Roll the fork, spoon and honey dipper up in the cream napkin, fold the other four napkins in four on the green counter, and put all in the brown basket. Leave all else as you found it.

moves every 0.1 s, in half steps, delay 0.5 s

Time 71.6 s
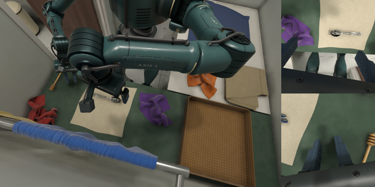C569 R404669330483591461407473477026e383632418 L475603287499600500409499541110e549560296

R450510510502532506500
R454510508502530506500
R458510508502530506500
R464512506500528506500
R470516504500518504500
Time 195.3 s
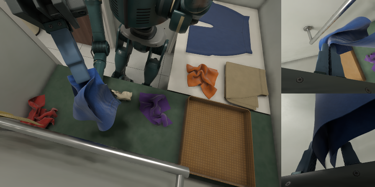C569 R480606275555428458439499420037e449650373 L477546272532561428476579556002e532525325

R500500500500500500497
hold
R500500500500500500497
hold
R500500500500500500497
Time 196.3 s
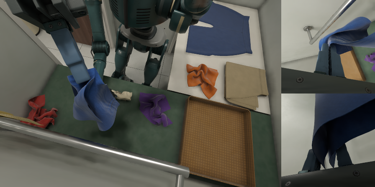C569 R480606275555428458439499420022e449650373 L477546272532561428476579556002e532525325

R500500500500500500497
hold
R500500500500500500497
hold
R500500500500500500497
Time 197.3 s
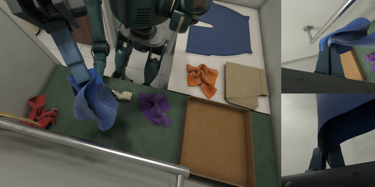C569 R480606275555428458439499420004e449650373 L477546272532561428476579556002e532525325

hold
R500500500500500500508
hold
hold
hold
hold
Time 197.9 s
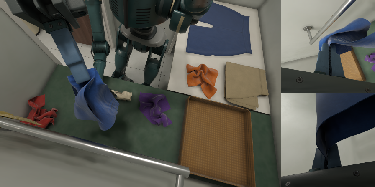C569 R480606275555428458439499420002e449650373 L477546272532561428476579556002e532525325

hold
R500500500502500500490
R500498498504500504500 L504500498
R502498496506502508500 L508500494500502500500
R504496494512502514500 L514502492500506502500
R506496492516502518500e458504508 L520502492500508502500
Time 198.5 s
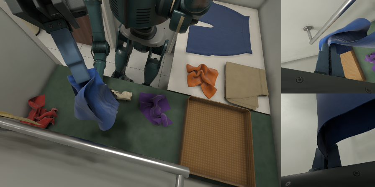C569 R480606275555428458439499420003e449650373 L477546272532561428476579556002e532525325

R506496492516502520500 L522502490500508500500
R506496492516502520500 L520502490500508500500
R504496492516502520500 L518504490500508500500
R504496494516502520500 L520504490500508500500
R504494494516502520500 L520504490500508500500
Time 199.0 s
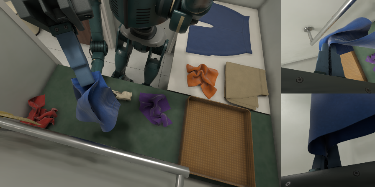C569 R480605274561437452438501421002e443651374 L480547270529561427477579557002e537524323

R504496494516502520500 L520504490500508500500
R502496494518502520500 L520506490498508500500
R502496494518502520500 L520506490498508500500
R502496496516500520500e418438481 L520506490500508500500
R502496496516500520500 L520506492500508500500
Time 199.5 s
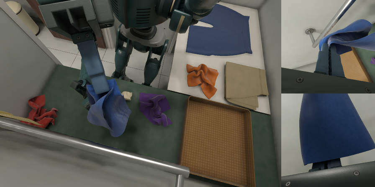C569 R482604272570458442437501422002e429648373 L485547267523561424482579558002e546525321

R500496496516502520500 L520508492500508500500
R500496498516502522500 L520508492500508500500
R500498498518502522500 L520508490500508500500
R500498498518502520500 L520508492500508500500e530506502
R498496498514502520500 L520508492500508500500
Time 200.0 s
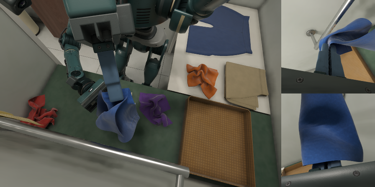C569 R482602270575481437436501423002e408634369 L491549265517560422487580559002e555526319

R498494498510502522500 L520508492500508500500
R498494498506504524500 L520510490498510500500
R496494498500504524500e496404492 L522514490498510500500e524508498
R496494500498504524500e500452498 L524514492500510500500e538514498
R496494500498504526500 L524516492500512500500
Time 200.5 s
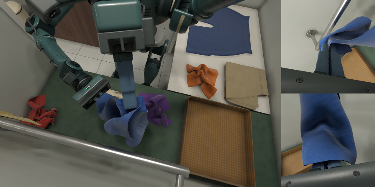C569 R482601270575505434434499425002e393604363 L496551262511560421491580560002e563528319

R494490498496504526500 L526520490498510500500
R494490498496504526500 L526520490498510500500
R494492498496504524500 L524522492500510500500
R494492500496504524500 L524524490498510500500
R492492500498504526500 L526526490498510500500
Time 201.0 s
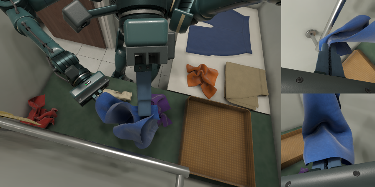C569 R481600270569523432433484427002e391584361 L502555260503559420497580559002e574532318

R492492500498504526500 L524526492498512500500
R492492500496504526500 L522528492500512500500
R492490500496504526500 L520530492500510500500
R490490500496504526500 L518532494498510500500
R490492502496504526500 L518532494498510500500
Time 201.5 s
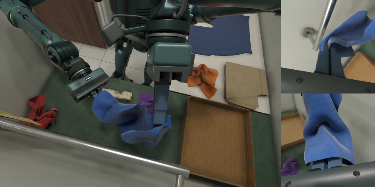C569 R479597269560536428437466430002e392577361 L509561257496558419502582558002e584539317

R490492502496504526500 L514532494498510500500e530526506
R490492500498506524500 L510532496500512500500e526524506
R490492500498506524500 L508532498500512500500
R490492500496504526500 L504534498498510500500
R492492502496504524500 L500536498498510500500
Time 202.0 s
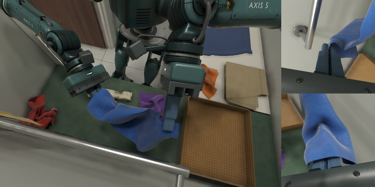C569 R477595269547546425445449434002e395568360 L515569255488557419508582556002e594548317

R490492502498504522500 L498536498500510500500
R490492502500504520500 L498540500500510500500
R490492502500506520500 L498542498500508500500
R490494502498506520500 L498544498500508500500
R490492502498506520500e518470502 L496546500500510500500
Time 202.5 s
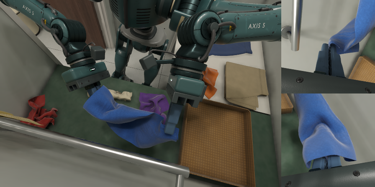C569 R474593270532553422455436438002e398561360 L516578254479556420514583554002e600555318

R490492504498504520500 L496550500500510500500
R490492504498504520500 L496552500500508500500
R488494504500506520500 L494554500500508500500
R488492504500506520500 L494556498500510500500
R490492506498506520500 L494558498500510500500
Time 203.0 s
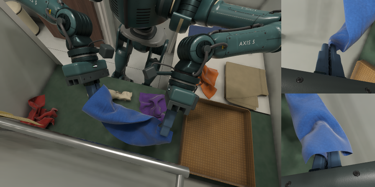C569 R471591270518557420465427440002e403554360 L516590253473556422518583553002e603562317

R488494506498506520500 L492558500500508500500e502532492
R488494506498506520500 L490560500500508500500e498534490
R490492506500504520500 L490562500500508500500
R490492504500504518500 L492556500500508500500
R490494504498504516500 L492548502500508500500
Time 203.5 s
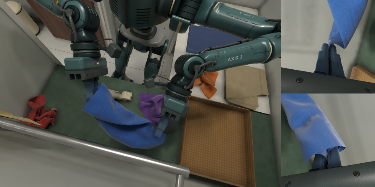C569 R468588271503558419477421443002e407548361 L514605253466556424523583551002e604568316

R492496504498504512500 L494538502500506500500
R496498502500502508500 L496526500
L498514500
R498498500
L500502500
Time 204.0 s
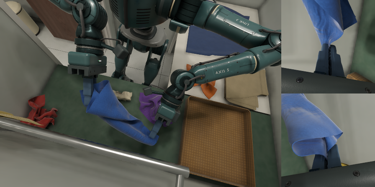C569 R465587273489557418489418444002e411543361 L511620253460556427526583549002e604575314

hold
hold
hold
hold
hold
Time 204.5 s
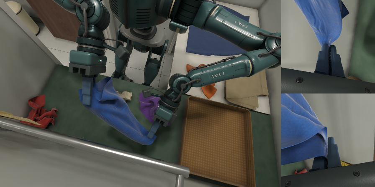C569 R465586273487556419491417444002e412543361 L511624253459555427527583549002e603576313

hold
hold
hold
hold
L500500500500500500510
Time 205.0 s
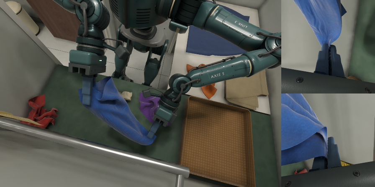C569 R465586273487556419491417444002e412543361 L511624253460556427527583549002e603576313

L500500500500500500508
hold
hold
L500500500500500500520
L500498502
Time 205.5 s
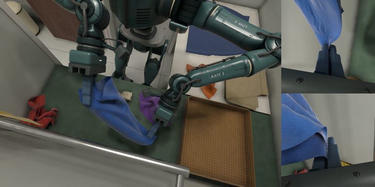C569 R465586273487556419491417444002e412543361 L511624253459556427527583549005e603576313

L502496504500500500534
R502502502502500500500 L510490508
R502502506504498500500 L520480516500502500529
R500502508506498500500 L530466526
R500502512508498498500 L538456532500500500513
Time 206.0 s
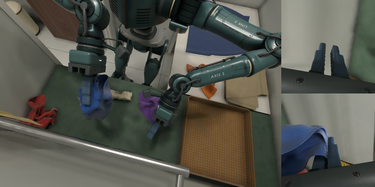C569 R465586273487556419491417444002e412543361 L511624253460556427527583549021e603576314

R500502512512496498500 L532460534506498504500
R500504512516494500500 L518468532514496508500
R500506512518492500500e496496506 L508472530518494510500
R500506514518492500500 L504472530520496512500
R500504514516492500500 L506472530520496512500
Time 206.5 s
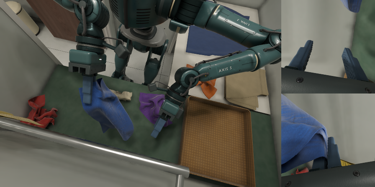C569 R465587275488560421491420441002e411543362 L517617259459556428527583549061e611578321

R500504514516492500500 L506474530520494512504
R498504514518492500500 L502476530522494512500
R498504516518492500500 L500476528520496512500
R500504516518492500500 L498476528520494514500
R500506516518494500500 L496478528520494514500
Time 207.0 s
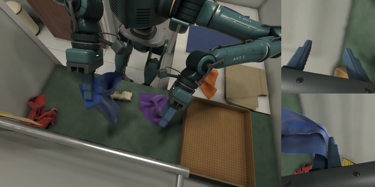C569 R465588278493571430495430429002e410542363 L521609267456563435517576562061e615581328

R500506516518492500500 L492480526520496512500
R500504516518492500500 L490480526520496512503
R498504516518492500500 L488482526520496512500
R498506518518492500500 L484482526522494512500
R498506518518492500500 L480484524522494512500
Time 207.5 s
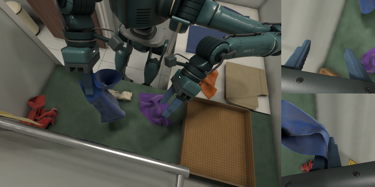C569 R465589283498582443501443418002e409544362 L520602275451568446505564576065e617581330

R498504518518492500500 L476486524520494512500
R500504518516494500500 L474490522518496512500
R500504516514494500500 L474492518516496510503
R498504512512494500500 L476494514512498508500
R498502508508496500500 L482496508508498506500
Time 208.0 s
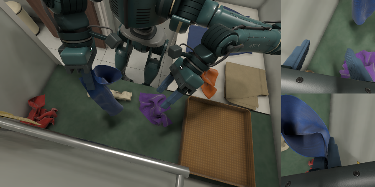C569 R464590287502590457507457410002e408546361 L517597283445572457494548588068e616579328

L490498504
R500500502 L498500502502500502500
Re502494502
hold
hold
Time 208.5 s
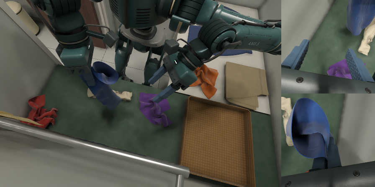C569 R464591291504595469513468406002e408547360 L510595287440572465488535593071e613575325

hold
hold
hold
hold
hold
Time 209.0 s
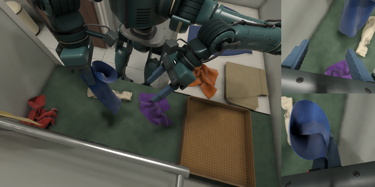C569 R464591291504595469513469406002e408547361 L510595287440572466488534593071e613575325

hold
hold
hold
hold
hold
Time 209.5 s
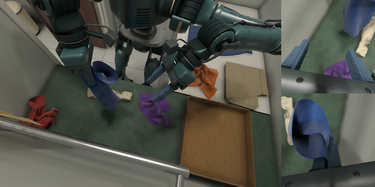C569 R464591291504595469513469406002e408547361 L510595287440572466488534593071e613575325

hold
hold
hold
hold
hold
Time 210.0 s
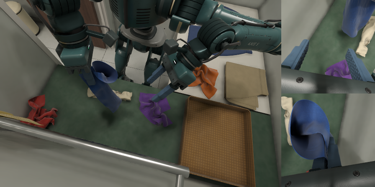C569 R464591291504595469513469406002e408547360 L510595287440572466488534593071e613575325

hold
hold
hold
hold
hold
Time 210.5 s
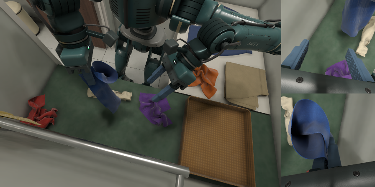C569 R464591291504595469513469406002e408547361 L510595287440572466488534593071e613575325

hold
hold
hold
hold
hold
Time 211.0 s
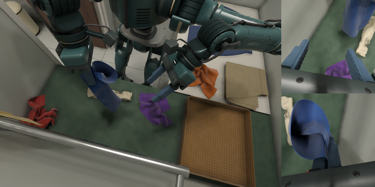C569 R464591291504595469513469406002e408547361 L510595287440572466488534593071e613575325

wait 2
L496494506506498500500
L490486512512496504500
L482478516518492506500
L478476518522490508503
L476476518524490508500
L476480518526490508500
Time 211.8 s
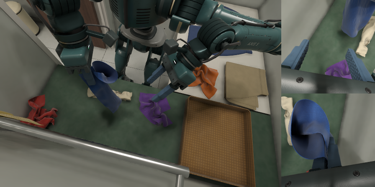C569 R464591291504595469513469406002e408547361 L510595288440573466487532594071e613575325

L474482518526490510500
L474486516526490510500
L472488516526490508500
L472492514524490508504
L472494514524490510500
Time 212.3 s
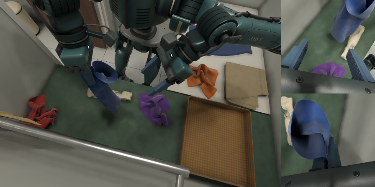C569 R464591291504595469513468406002e408547361 L504589293437574477477511597074e609569321

L472494514526490510500e488486492
L472496512526490508500
L470498512526490508500
L470498512524492510500
L472498510522492510500
